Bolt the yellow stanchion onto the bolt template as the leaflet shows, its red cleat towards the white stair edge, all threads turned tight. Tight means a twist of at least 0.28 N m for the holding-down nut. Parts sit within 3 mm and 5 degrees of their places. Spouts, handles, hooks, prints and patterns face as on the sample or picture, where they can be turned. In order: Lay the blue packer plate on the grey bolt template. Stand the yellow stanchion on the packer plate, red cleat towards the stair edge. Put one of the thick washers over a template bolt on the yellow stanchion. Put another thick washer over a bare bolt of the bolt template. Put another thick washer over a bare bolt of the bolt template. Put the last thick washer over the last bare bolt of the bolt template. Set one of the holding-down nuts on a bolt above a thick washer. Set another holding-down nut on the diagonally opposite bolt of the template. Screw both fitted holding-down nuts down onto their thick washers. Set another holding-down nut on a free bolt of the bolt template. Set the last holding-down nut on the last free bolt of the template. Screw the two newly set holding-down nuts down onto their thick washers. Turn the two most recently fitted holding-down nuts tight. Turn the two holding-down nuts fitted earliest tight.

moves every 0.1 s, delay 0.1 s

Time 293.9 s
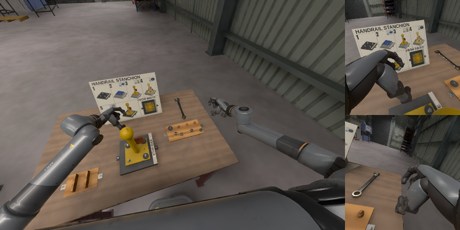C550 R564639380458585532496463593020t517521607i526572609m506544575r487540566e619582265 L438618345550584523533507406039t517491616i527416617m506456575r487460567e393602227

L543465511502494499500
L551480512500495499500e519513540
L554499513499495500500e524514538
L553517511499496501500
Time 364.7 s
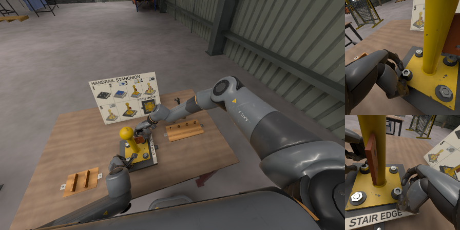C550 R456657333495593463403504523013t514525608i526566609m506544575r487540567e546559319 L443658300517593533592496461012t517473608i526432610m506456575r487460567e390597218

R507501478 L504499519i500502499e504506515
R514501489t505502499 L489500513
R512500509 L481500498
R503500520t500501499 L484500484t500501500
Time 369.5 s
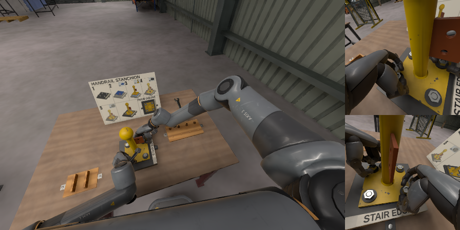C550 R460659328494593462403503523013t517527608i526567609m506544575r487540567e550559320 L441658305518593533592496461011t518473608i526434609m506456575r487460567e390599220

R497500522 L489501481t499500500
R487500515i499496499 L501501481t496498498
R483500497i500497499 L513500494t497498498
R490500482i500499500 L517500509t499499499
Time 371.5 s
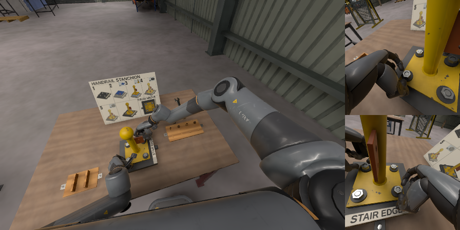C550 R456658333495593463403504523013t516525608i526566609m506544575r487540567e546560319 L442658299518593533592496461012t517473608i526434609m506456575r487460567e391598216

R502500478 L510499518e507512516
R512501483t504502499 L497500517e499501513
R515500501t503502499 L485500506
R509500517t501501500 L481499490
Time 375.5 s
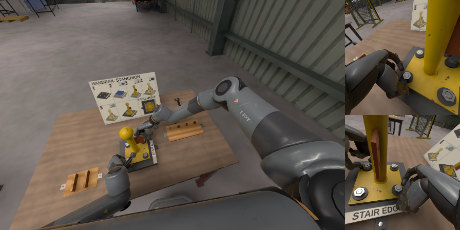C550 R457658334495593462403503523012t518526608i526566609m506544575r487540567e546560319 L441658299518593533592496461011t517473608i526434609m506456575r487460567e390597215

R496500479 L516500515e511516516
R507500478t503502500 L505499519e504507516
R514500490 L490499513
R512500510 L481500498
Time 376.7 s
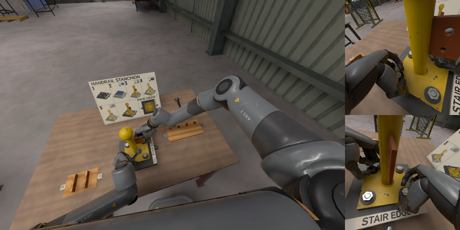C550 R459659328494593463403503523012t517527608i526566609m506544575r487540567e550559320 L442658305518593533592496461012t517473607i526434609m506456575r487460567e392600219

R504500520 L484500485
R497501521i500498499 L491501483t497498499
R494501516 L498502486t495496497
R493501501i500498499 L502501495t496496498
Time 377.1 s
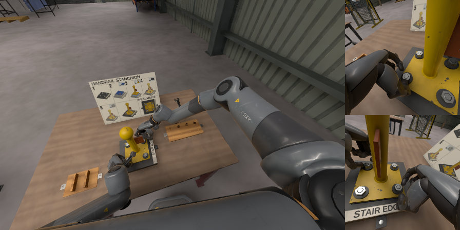C550 R458659334494593463403503523011t518527608i526566609m506544575r487540567e548560320 L439658300518593533592496461012t518474608i526434609m506456575r487460567e390596215

R497500500 Lt499499499
Lt499500500
Rt500499500
Ri500500501
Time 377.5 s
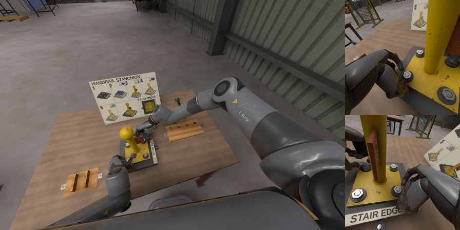C550 R458659334494593463403503523011t518527608i526565608m506544575r487540567e547560320 L440658300518593533592496461011t517473607i526434609m506456575r487460567e390597214

hold
hold
R499499500 L500500500
hold
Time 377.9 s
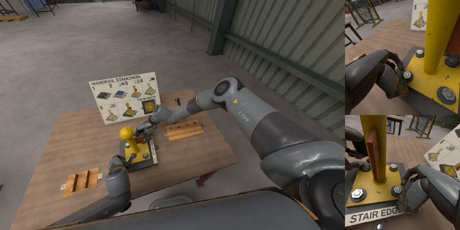C550 R458659334494593463403503523012t518526608i526566609m506544575r487540567e547560319 L440658300518593533592496461011t517473607i526434609m506456575r487460567e390597214

R500500500
hold
hold
R499501496490494503500t500499500i500502500 L503500504498496499500t500501500i500499500
R499502492481489505500 L505499507495492498500
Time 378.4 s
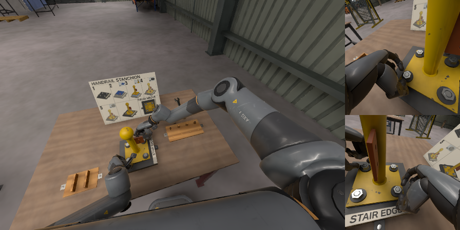C550 R457659333494590457402503519012t518526608i526566609m506544575r487540567e546562319 L440658300518593533593495463011t517473607i526434609m506456575r487460567e391598215

R500501494485492504500 L504499506
hold
hold
hold
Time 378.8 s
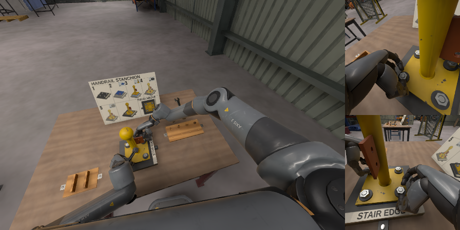C550 R457659331495584445401502512014t518526608i526567609m506544575r487540567e543568317 L441658302517594530595493468013t517474607i526433609m506456575r487460567e393601217

hold
hold
R499500501500499500500t500505500i500494500 Lt500495500i499505500
L499500500500499500500
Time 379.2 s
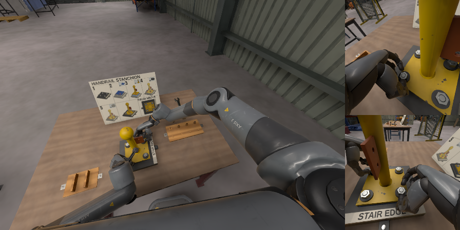C550 R457659331495584445401502512013t518526608i526567609m506544575r487540567e542568317 L441658302517594530594493468012t517473607i526434609m506456575r487460567e393601217

Li499505500
Rt500498500i500494500 Lt500502500i499505500
Ri500494500 Li499505500
Ri500494500 Li499505500
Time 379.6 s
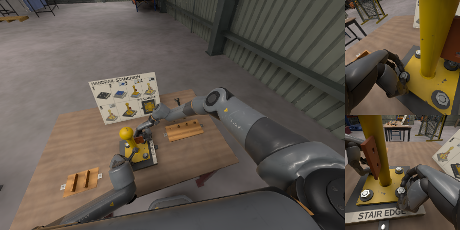C550 R457659331495584446401502511008t517527608i525559610m506544575r487540567e542568317 L441658302517594531595493469007t517472608i525440609m506456575r487460567e393601217

Rt500503498i500497497 Lt501498499i500503498
Rt501510496i500493494m500500497r500500497 Lt501491497i499507495m500500497r500500497
Rt501514495i499490493 Lt502489496i500507495
Rt501509497i499492495m500500497r500500497 L501500500t501489496i499510495m500500497r500500497
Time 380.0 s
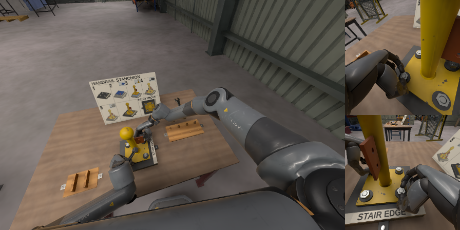C550 R457659331495584446401502511006t517529607i525558609m506544573r487540564e542568317 L441658302517594530595493469006t517471607i525441609m506456573r487460565e393601217

Rt501510497i499490495m500500497r500500497 Lm500500497r500500497
Rt501512495i499487493m500500497r500500497 Lm500500497r500500497
R500500500500501500500t501511496i499488494m500500497 L500501500500501500500m500500497r500500497
R501500500500506500500m500500497r500500497 L500501500500506500500m500500497r500500497e492492502
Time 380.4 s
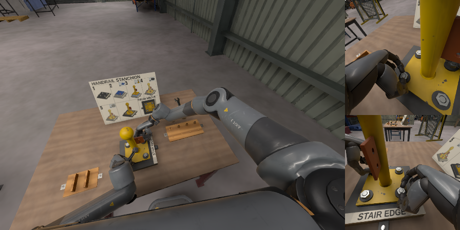C550 R457659331495584446401502512006t517529608i525558609m506544569r487540561e542568317 L441658302517594531595493468005t517471608i525441609m506456569r487460561e393601217

R501500500500511500500t502513494i499487492m500500497 L500501500500510500500t502488495i499513493m500500497
R502501500500514500500t502511496i499489493m500500497r500501497 L500501501500512500500t502485494i499515491m500500497r500499497
R502501500500514500500t503513494i499486491m500500497 L500501501500513499500t502483492i499516489m500500497
R501501501500514500500t504515493i499484489m500500497r500501498 L499501501500513499500t502481491i499518488m500500497
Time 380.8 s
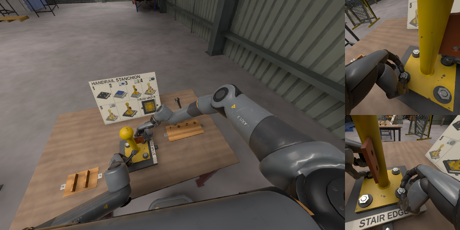C550 R457658331485584448405502530005t515530607i525559610m506544566r487541558e550566319 L441658302522594527588493453005t518471608i525441609m506456566r487459558e388595217

R501501501500514500500t505517492i499482487m500501498r500501499 L499501501500513500500t502479489i499520486m500499498r500499499
R501501501500515500500t506519491i499480485r500501499 L499501501500513500500t502478488i498521485
R501502501500515500500t506521490i498478483r500501499 L499501501500514500500r500499499
R501502501500515500500t507521490 L499501501500514500500r500499499e489481503
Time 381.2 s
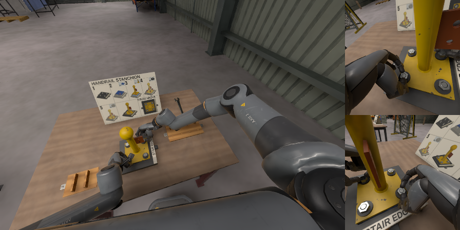C550 R457658331475584452413502549005t514530607i525559611m506545563r486542557e558566319 L440658302527594523578493438006t518471608i525441609m506455564r487458557e384588217

R502502501500515500500 L499501501500513500500
R501502501499515500500t508520490 L500501501500513500500
R501503502499515500500 L500501501500514500500
R501503502500515500500 L500501501500514500500
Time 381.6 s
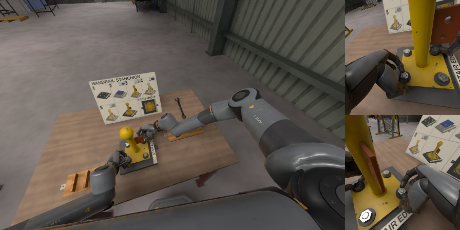C550 R457658331465584457424502565005t512531606i525559611m506545563r486543556e565570317 L440658302531594517565493424006t518471608i525441610m506455564r486457556e380581218

R501503502500514500500 L500501501500513500500
R501503502500509500500 L501501501500509500500
Rt511519491i498478481
R501503503500502500500
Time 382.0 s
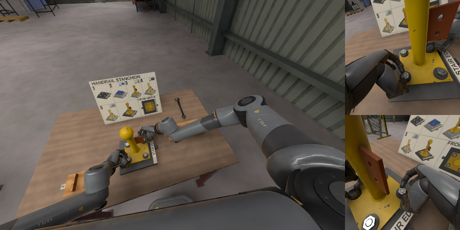C550 R458658331460584462433502574004t511531606i525559611m506545563r486543556e569574315 L440658303532594514556493417006t518471609i525441610m506455564r486457556e378577218

hold
R501503503500502500500t512519492
R501503503500507499500
R501503502500512499500
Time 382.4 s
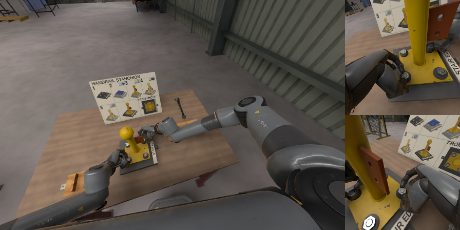C550 R458658331459584463435502576004t511531606i525559611m506545563r486543556e570575315 L440658302532594514556493417006t518471609i525441610m506455564r486457556e378577218

R502503502500514500500
R502503502500513500500t513519491i498477480e507516491
R501503502500509500500
hold
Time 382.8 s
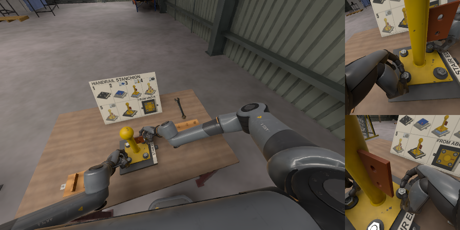C550 R458658331454584470447502585004t510531606i525559611m506545563r486543556e573580312 L440658302532594513556493417006t518471609i525441610m506455564r486457556e379577218

hold
R500500501500500500500t515519492 L500500501500500500500
hold
hold
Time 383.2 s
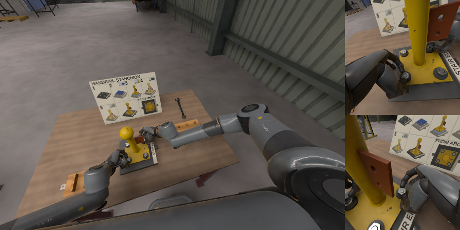C550 R458658331454584470447502585005t511531606i525559612m506545563r486543556e573580311 L440658302533594513557492418006t518471609i525441610m506455564r486457556e378577218

hold
R500502501500501500500t512517492i499479484 L501501501500500500500t501480490i499519487
R501503502500500500500t505507498i499490494 L502501500501499500500t500491496i499508495
R501503502500499500500t499500500i500501500 L502501500501498500500t500501500i500499500
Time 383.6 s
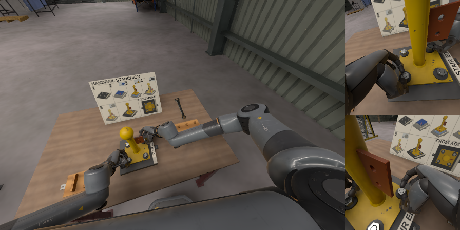C550 R458658331454584469446501584005t512531607i525559611m506545563r486543556e573580312 L440658302532594514558493419006t518471609i525441610m506455564r486457556e379577218

R501503502500498499500t499499500 L502502500500498500500
Rt499498500i500503500 Lt500503500i500498500
R500502500t499497500i500503500 L501501501t500504500i500497500
Rt500494501i501506500m500500501r500500501 Lt501505500i501495500m500500501r500500501
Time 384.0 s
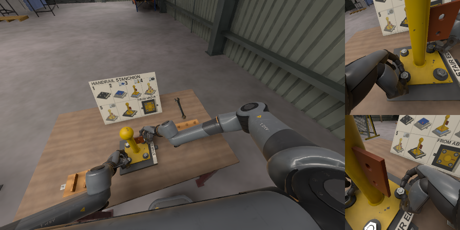C550 R458658332456584469444502583008t511529606i525562611m506545563r486543556e572579312 L441658302532594515559492420010t517474608i525439610m506455564r486457556e379579217

Rt503491502i501508499m500499505r500499505 Lt501505500i501493500m500501505r500501505
Rt505491502i500505498m500498507r500497506 Lt500501499m500502507r500503506
Rt506496500m500499508r500498507 Lt499498499i500497499m500501508r500502507
Rt504502500i500499499m500500506r500499505 Li500500499m500500506r500501505
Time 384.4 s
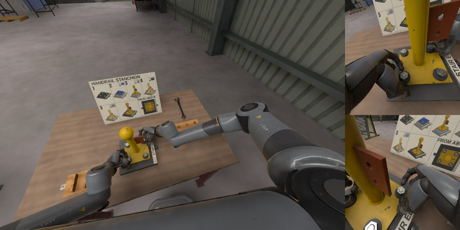C550 R458658331456584469445502583019t515520608i526568610m506543570r487540562e572579312 L441658302532594515559493420015t518477608i526432610m506457570r487460562e379579217

Rt502505500m500501504r500500504 Lm500499504r500500504
hold
Rm500500502
Rm500500501r500500501 Lm500500501r500500501
hold
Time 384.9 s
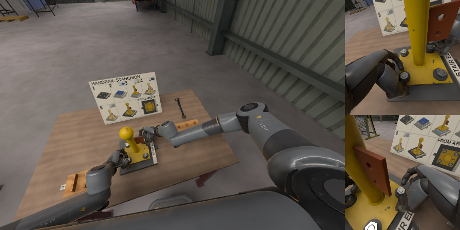C550 R458658331456584469445502583014t518525608i526567609m506544575r487540566e572579312 L441658302532594515559493420013t517475607i526433609m506456574r487460566e379579217

R500500499
hold
R501497501t500498500i500502500 L499497499t500502500i500498500
R504493503 L496493497
R508489502500502501500 L493489498500501500500
